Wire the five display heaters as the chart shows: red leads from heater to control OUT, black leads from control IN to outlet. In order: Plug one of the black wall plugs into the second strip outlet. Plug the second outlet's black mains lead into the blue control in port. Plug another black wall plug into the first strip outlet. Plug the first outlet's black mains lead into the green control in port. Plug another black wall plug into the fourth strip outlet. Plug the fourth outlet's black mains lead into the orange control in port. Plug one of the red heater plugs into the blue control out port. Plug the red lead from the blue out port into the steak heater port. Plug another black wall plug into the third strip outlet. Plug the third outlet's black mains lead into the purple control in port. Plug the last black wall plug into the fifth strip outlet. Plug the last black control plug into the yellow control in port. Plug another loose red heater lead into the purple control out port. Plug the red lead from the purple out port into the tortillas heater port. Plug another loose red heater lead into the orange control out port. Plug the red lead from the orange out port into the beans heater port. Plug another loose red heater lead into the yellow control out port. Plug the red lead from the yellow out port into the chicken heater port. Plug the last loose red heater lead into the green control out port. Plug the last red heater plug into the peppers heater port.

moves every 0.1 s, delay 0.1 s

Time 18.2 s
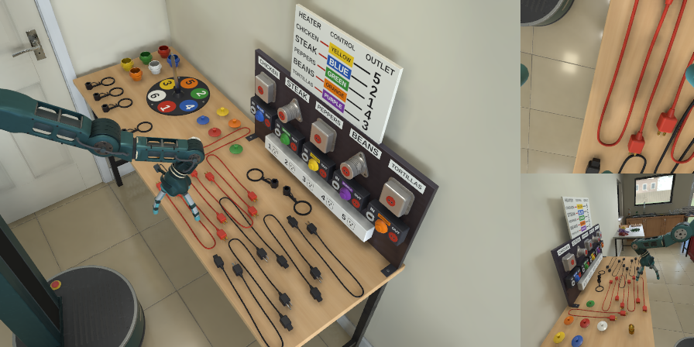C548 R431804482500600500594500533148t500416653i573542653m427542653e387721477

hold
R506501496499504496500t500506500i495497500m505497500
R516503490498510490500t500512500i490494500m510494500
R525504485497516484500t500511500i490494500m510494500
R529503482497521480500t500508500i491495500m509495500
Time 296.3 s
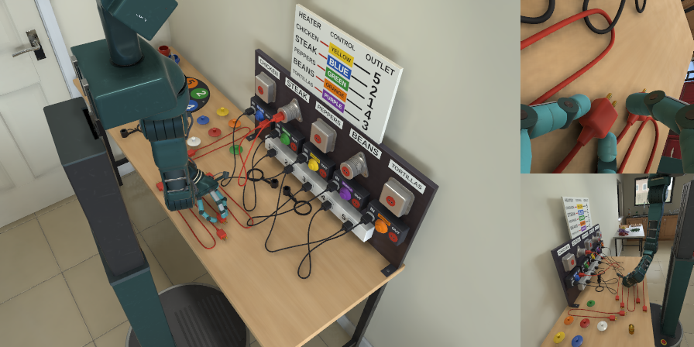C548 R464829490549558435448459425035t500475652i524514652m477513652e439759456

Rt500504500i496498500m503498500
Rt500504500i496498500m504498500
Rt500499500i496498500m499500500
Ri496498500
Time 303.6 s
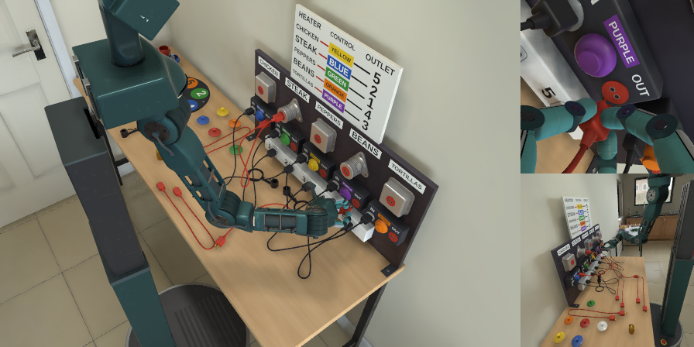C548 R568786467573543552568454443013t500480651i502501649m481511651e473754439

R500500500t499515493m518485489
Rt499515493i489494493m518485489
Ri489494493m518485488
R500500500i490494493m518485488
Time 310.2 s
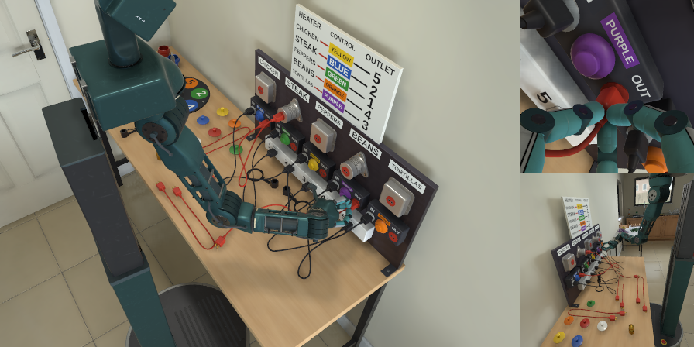C548 R570788467575540553566454441006t500488651i508504650m489506650e475754438

hold
hold
R503500502t500502499i499499499m503498499
R498497499500500500500t500501500i499500500m501500500
R494491496t500499500i501501500m499500500
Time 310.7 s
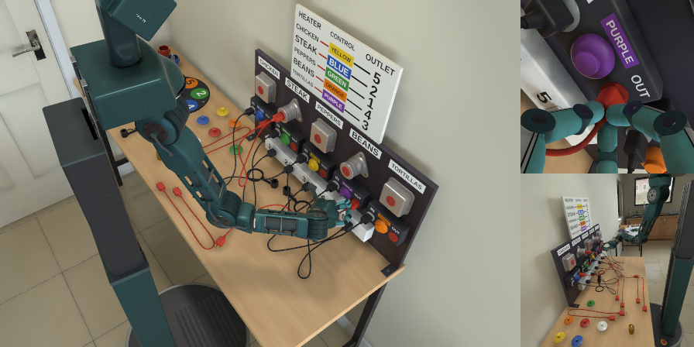C548 R570787467575539554566454441006t500487652i507504649m489506651e474754438

R490485493t500498500i503501501m499501500
R486480491t500495500i506503501m496502500
R486480490t500490500i511506502m490506501
R491488494t500487501i514508502m488507502
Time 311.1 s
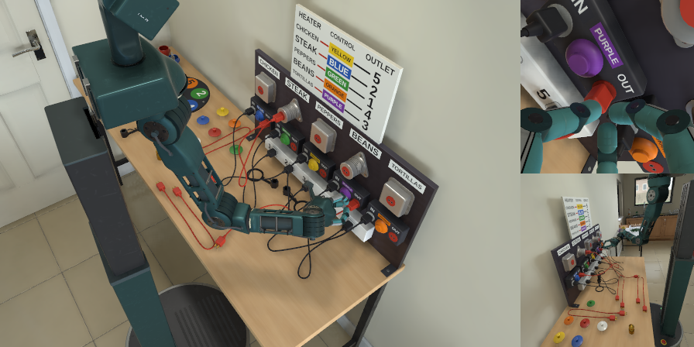C548 R566780464575540553566454441013t500484652i511506650m487508651e471755438

hold
Rt500495500i507504501
hold
R498500498499499499500
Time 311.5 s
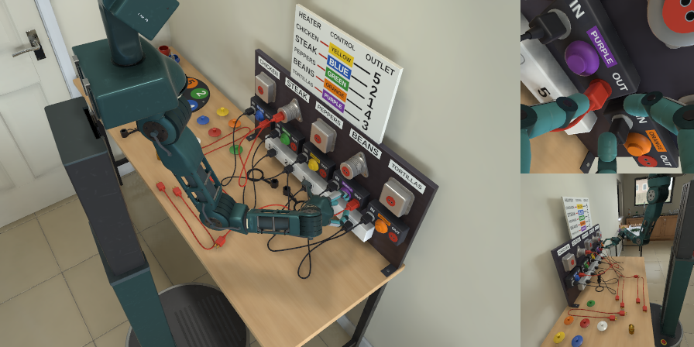C548 R564779463575540554567454441038t500472652i523513652m476514653e469756438

R485502491495496494500
R471507483490493490500
R460513477485490487500
R455517474481489486500
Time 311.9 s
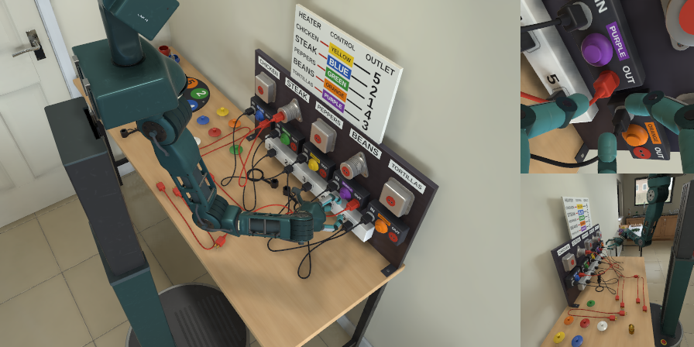C548 R556781458575537555565442451039t500472652i524514652m476514653e464757438

R452519473480489487500
R452520474479489489500
R452521475478489492500
R452521475478489495500
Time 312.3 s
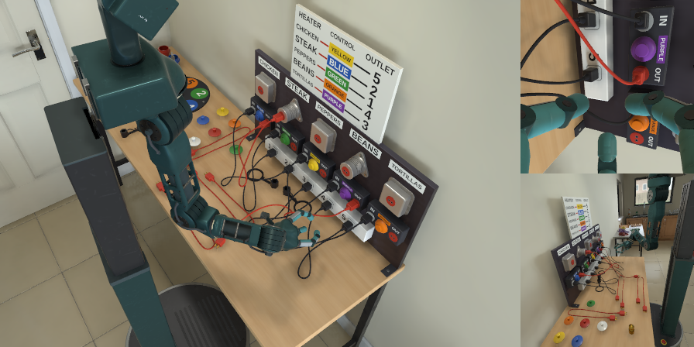C548 R536789446572540556558420482039t500472652i524514652m476514653e448760441

R452519475478489497500
R451518476479489499500
R450517477479489502500
R450516477480489505500
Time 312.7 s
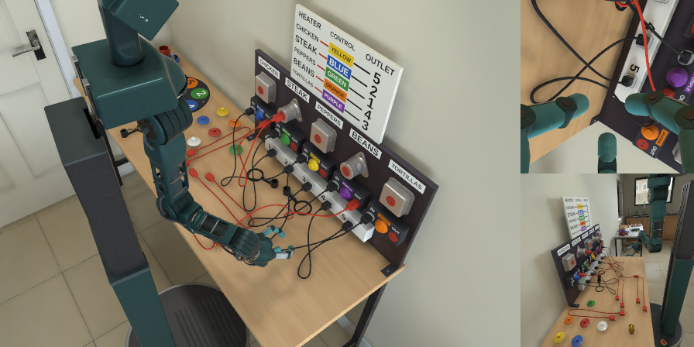C548 R512798435564557552555419521039t500472652i524514652m476514653e435760451

R450514477481489507500
R449512478482489509500
R448510479483490511500
R448509479485490512500
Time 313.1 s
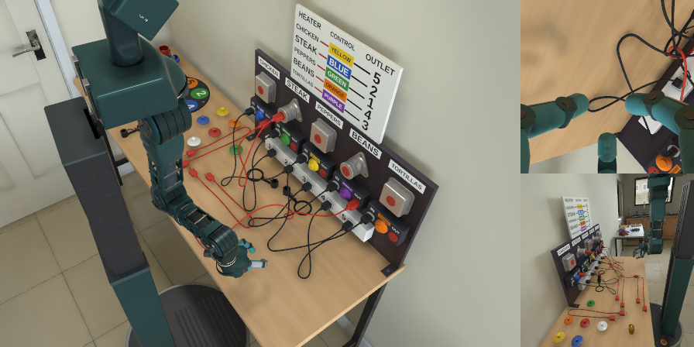C548 R492803426550574545557433547039t500472652i524514652m476514653e431759457

R447507479486490513500
R449505480487490515500
R457503484490492514500
R468502488493494511500
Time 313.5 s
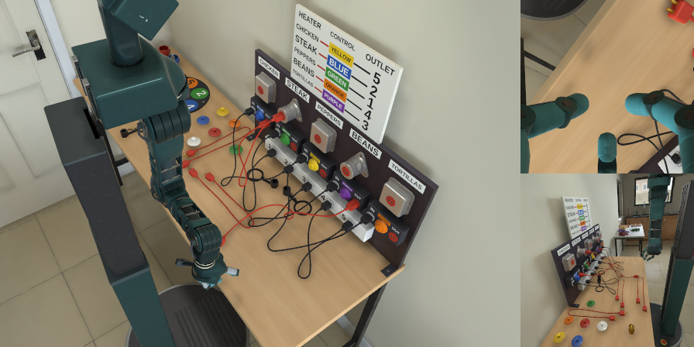C548 R470806418529589535560455566039t500472652i524514652m476514653e430757464

R482502493496497506500
R494501497498499502500
hold
hold
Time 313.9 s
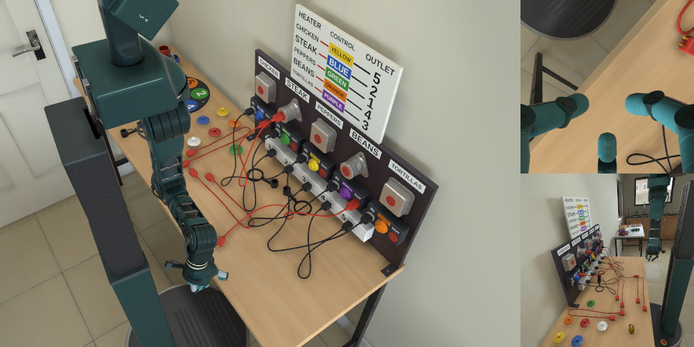C548 R463807415521593532560462570039t500472652i524514652m476514653e430757466

hold
B500500505
B500500513
B500500523
R500500501 B500500532
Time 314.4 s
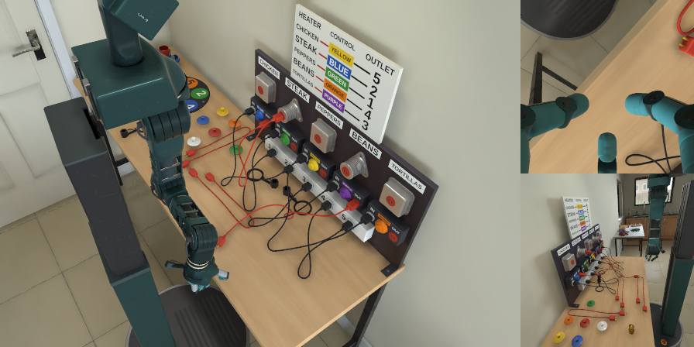C548 R463807416520593532559462572039t500472652i524514652m476514653e429757467

B500500541
B500500549
B500500557
B500500563
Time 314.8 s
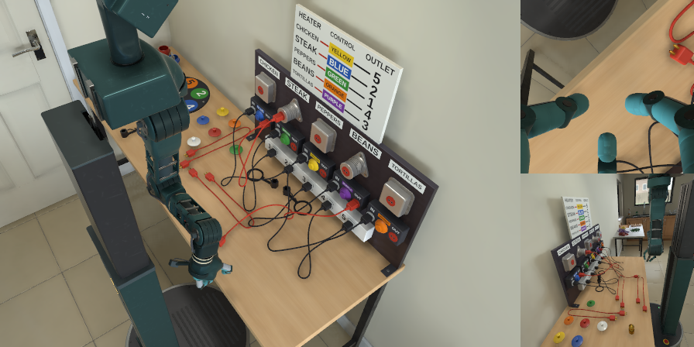C548 R465807420517593534551462578039t500472652i524514652m476514653e426757467

B500500569
B500500573
B500500578
B500500580
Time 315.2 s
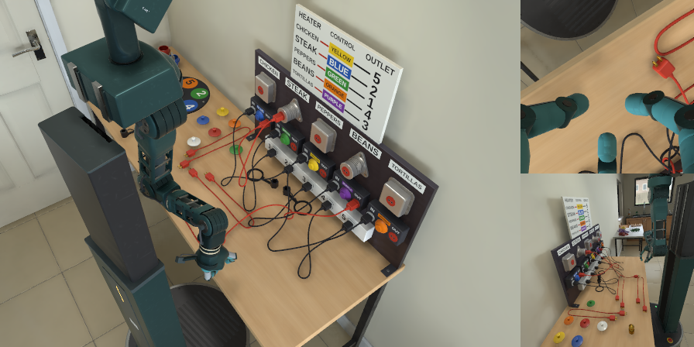C548 R468807430508593537532462587039t500472652i524514652m476514653e417757466

R500500500500499500500 B500500582
B500500583
B500500583
B500500581
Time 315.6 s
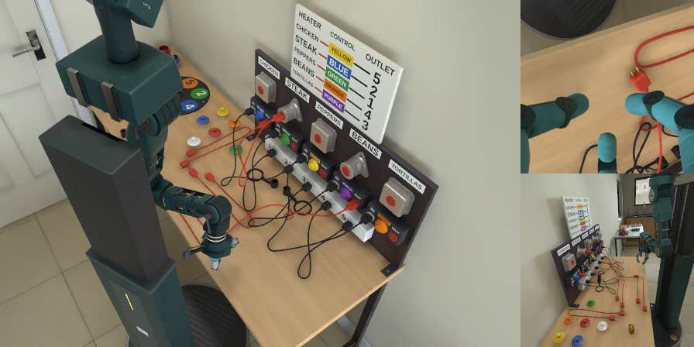C548 R468807439500593538511463592039t500472652i524514652m476514653e412757464

B500500578
B500500575
B500500570
B500500564
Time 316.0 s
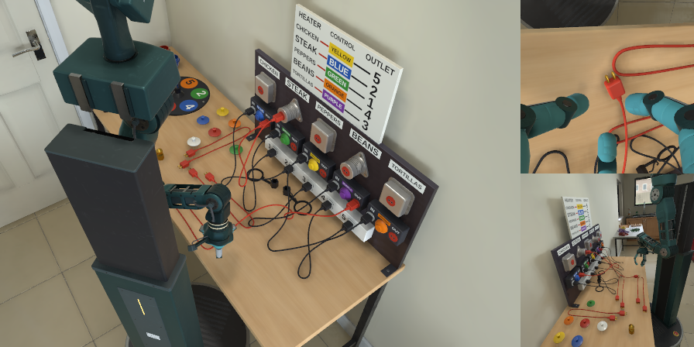C548 R465807449491593537490463592039t500472652i524514652m476514653e405757460

B500500558
B500500551
B500500542
B500500533
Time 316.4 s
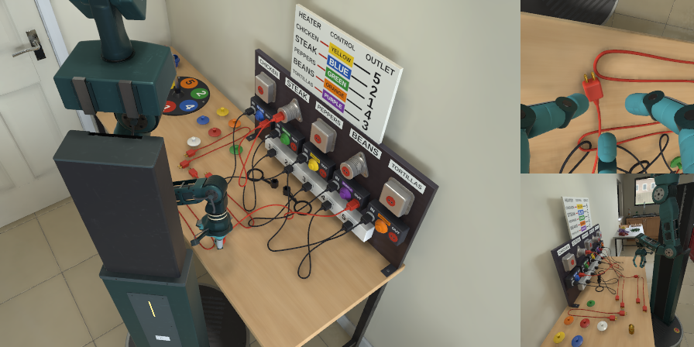C548 R462807456485593535473463589039t500472652i524514652m476514653e401757457

R500500500500501500500 B500500524
B500500516
hold
hold
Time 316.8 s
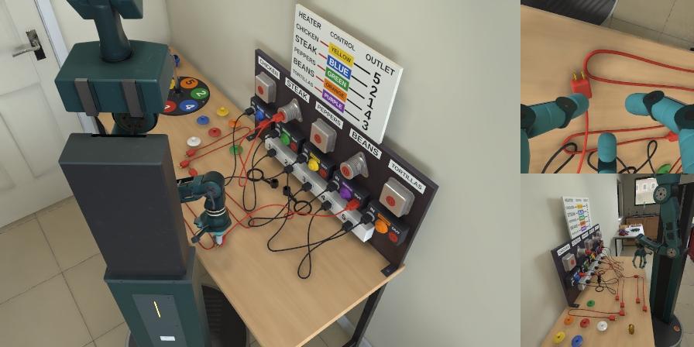C548 R460807459483593533467463587039t500472652i524514652m476514653e399756455

hold
R502503500497492502500 B500500500
R504506501495484505500
R507508502492479508500
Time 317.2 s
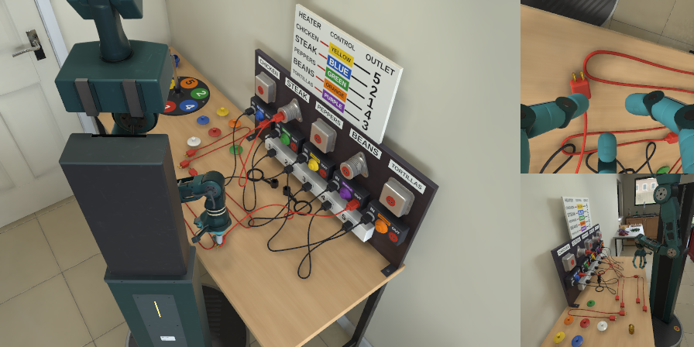C548 R460808459480593531464464586039t500472652i524514652m476514653e400757454

R507509502491476509500
R507509502490475509500
R507508502489475509500
R506507503489475509500
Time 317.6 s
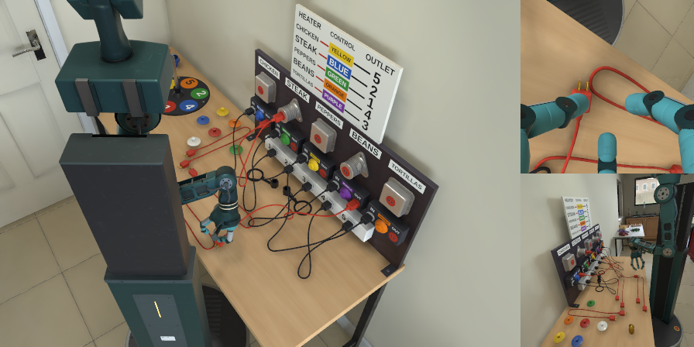C548 R463811459462592509441468574039t500472652i524514652m476514653e411759452

R505507503489476510500
R505506503488476510500
R505505503488476510500
R505505503488476510500
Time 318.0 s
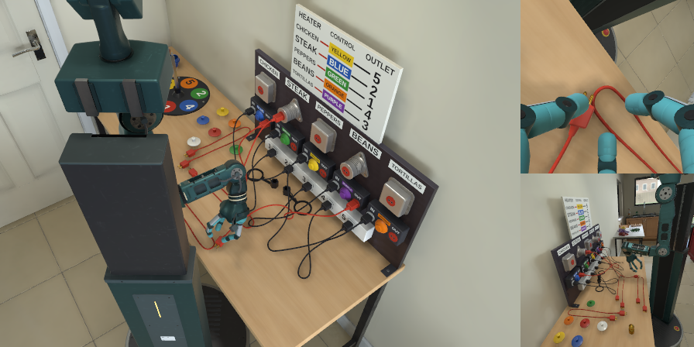C548 R465814460451583473420469551039t500472652i524514652m476514653e422760454

R504505503488477509500
R504504504487477509500
R503504504487478510500
R502503504490481508500
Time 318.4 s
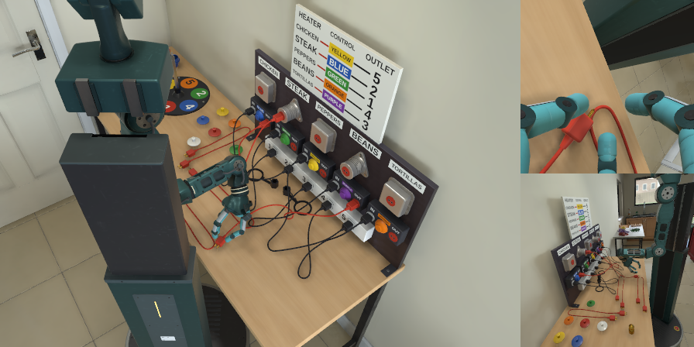C548 R467816460454569445411465530039t500472652i524514652m476514653e427760457

R501502503493486506500
R501501502496493503500
hold
R500500499500500500500
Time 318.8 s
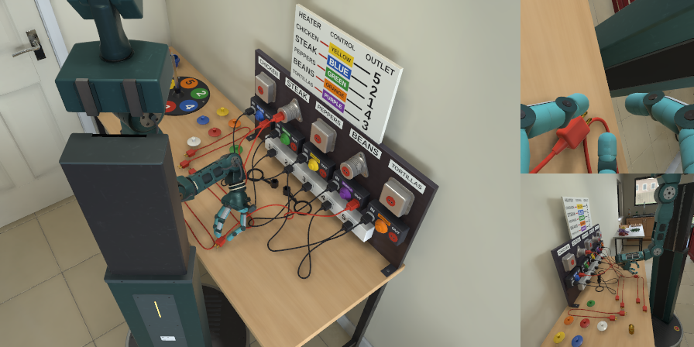C548 R468816461461557427410459516039t500472652i524514652m476514653e429760460

hold
R499502501500501500500
R496512507500505500500
R494522512501508500500
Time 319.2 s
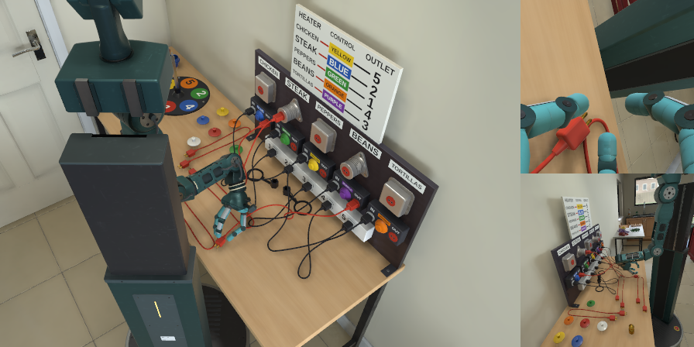C548 R468816461461557428410459516039t500472652i524514652m476514653e429760460

R496526509501506500500
R499524504
R500518501
R500511500
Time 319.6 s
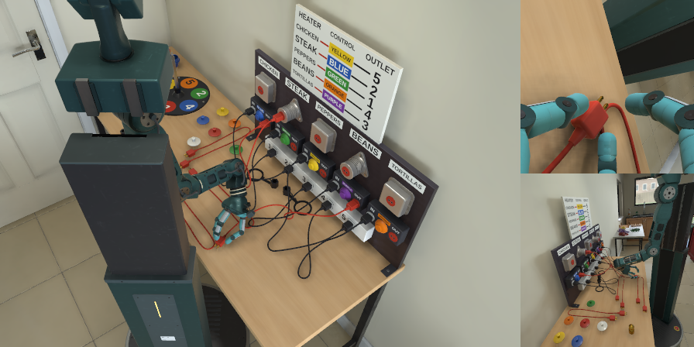C548 R466826464455557431412459523039t500472652i524514652m476514653e434759465

hold
R499503500
Rt500503501i496498500m504498500
hold
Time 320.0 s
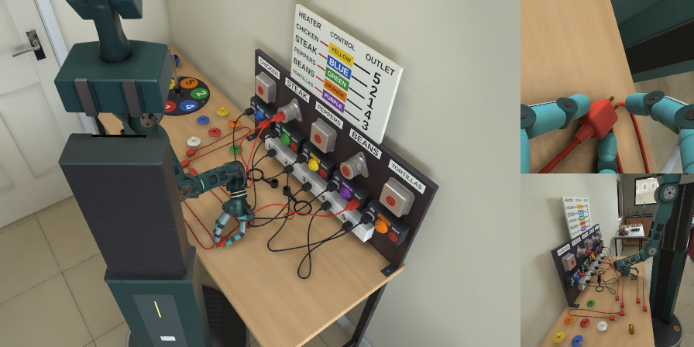C548 R466828464456557431412459523037t500473652i524514652m477514652e435759466

Rt500503501i496497500m504498500
Rt500498501i496497500m499500500
Ri496497500
Ri496497500
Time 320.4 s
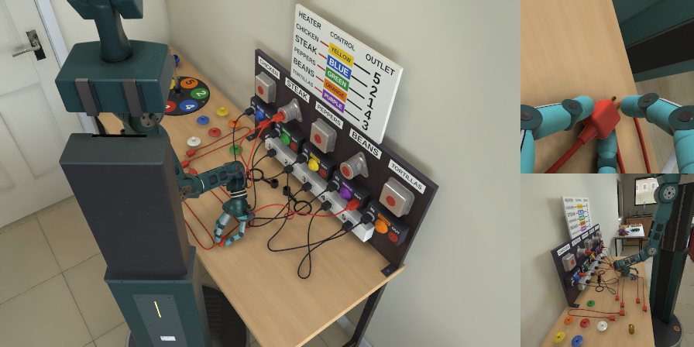C548 R466829464456558431412459523029t500477652i519511653m479512652e435759466

Ri495497500
Ri495497500
Ri495497500
Ri495497500
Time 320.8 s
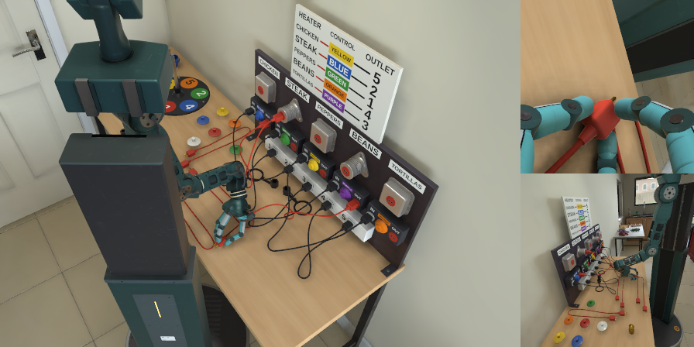C548 R466829464456558431412459522025t500477652i513508653m479512652e435759466

Ri495497500
Ri495497500
Rt500500501i498499499m500500501
Rt500508497i489494493m510494496
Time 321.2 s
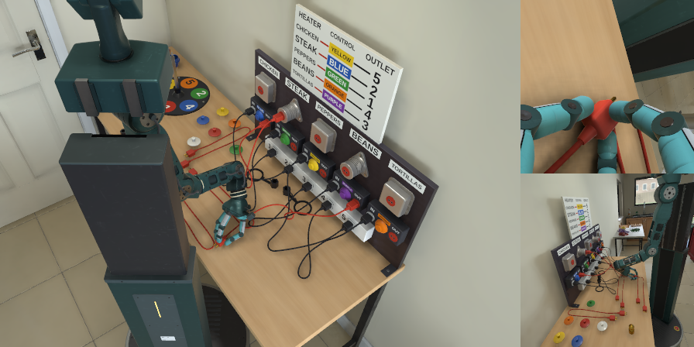C548 R466829464456558431412459522022t500477652i509505653m479512652e435759466

Rt500516493i480488485m520488490
Rt500520489i474485479m525485484
R499499500t500519491
R499495500i475486481m524486485
R500490500t500518491i478487484
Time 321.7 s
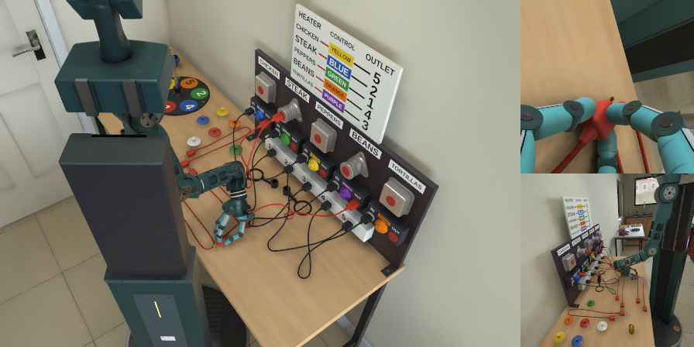C548 R466828464456557431412459523016t500480651i506504651m481511651e435759466

R500485499t500519490i483490487
R500485499t500517491i491495493m521487487
Rt500514493i498499499m516489491
Ri499500500m516488491
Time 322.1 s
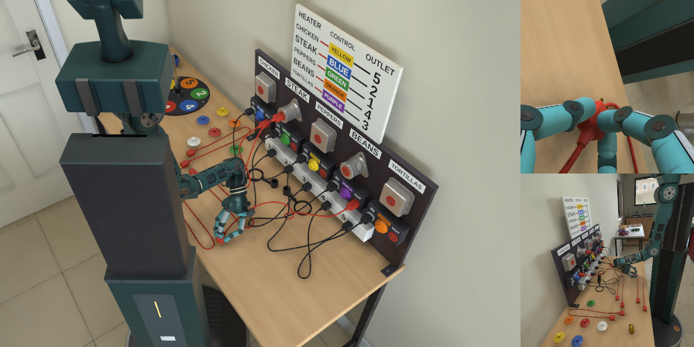C548 R466823464456558431412459522012t500479651i499499647m482511651e433760463

Rm516488491
Rm515487490
R503495502502504498500t499516493i498498499m517486490
R509486506507510494500t499516492m517485489
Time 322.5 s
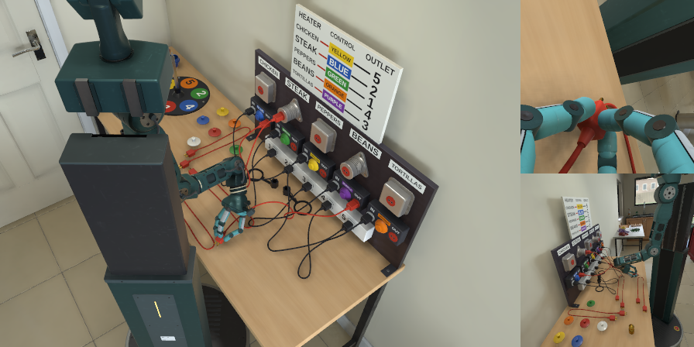C548 R466823464456558431412459523012t500479651i500500647m482511651e433759463

R514477508512516491500t499516492m517485489
R517472510516519488500t499516492i499499499m516484489
R518470510518520487500t499517492m516484489
R518470510519519486500t499519490i497497498m519482486
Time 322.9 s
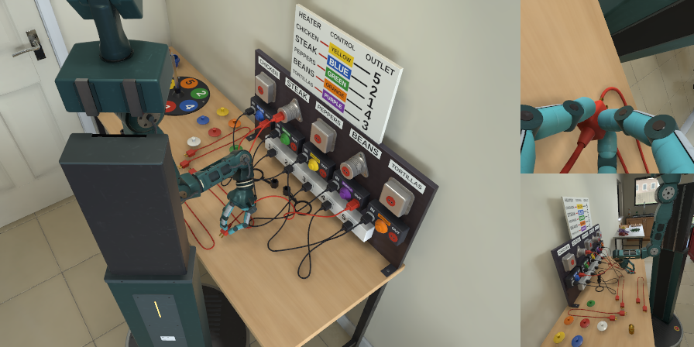C548 R471815468452573452413465535012t500479651i500500648m482511651e432760461

R518471509519519486500t499521489i495496497m522480484
R517472509519519486500t499524487i493495495m524479481
R516475508519519486500t499524487i494495496m524478481
R514479507518520488500t499524486i494496496m524478480
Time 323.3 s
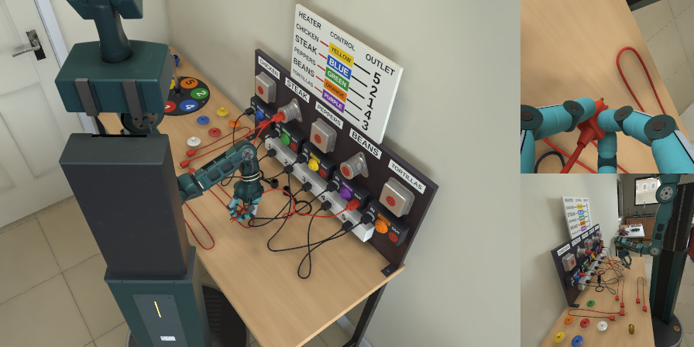C548 R480801474463593494420471552012t500479651i499500647m482510651e430760457

R511484506518522490500t499521489i498498499m521479483
R509490506517524493500t499516492i503501502m516482488
R507495505516526496500t499517492i503501502m516481488
R506498504515527499500t499518490i502500501m517481486
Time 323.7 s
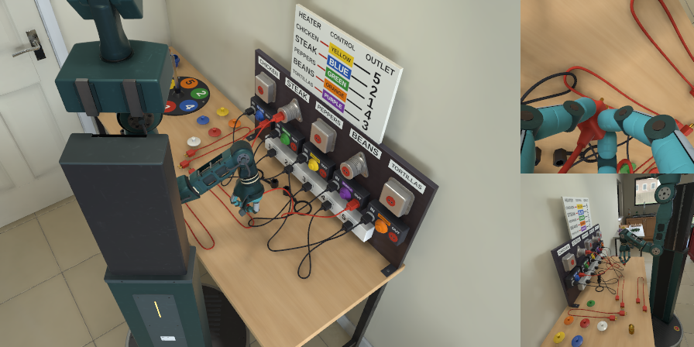C548 R485795478480594529436465568012t500479651i501500648m482510651e427760455

R506499504515526501500t499518490i500499500m517481487
R506500504515526502500t499518491i499499500m517481487
R505501503515527503500t499518491m517481487
R505501503515527504500t499518491i500499500m517481487
